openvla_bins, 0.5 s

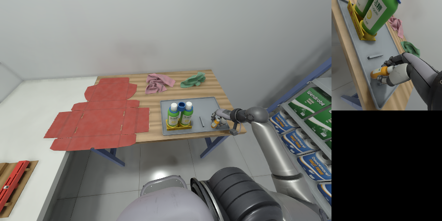R 272 62 595, 0 59 81, -53 -69 50, 19, tips 13 21 105, 20 54 105, 5 53 105, -8 34 54. Base. Camera 573, 0 -59 -81

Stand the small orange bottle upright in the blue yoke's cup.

120 115 90 127 128 129 14 127 129 128 127 126 128 128 127 127 128 128 126 128 128 128
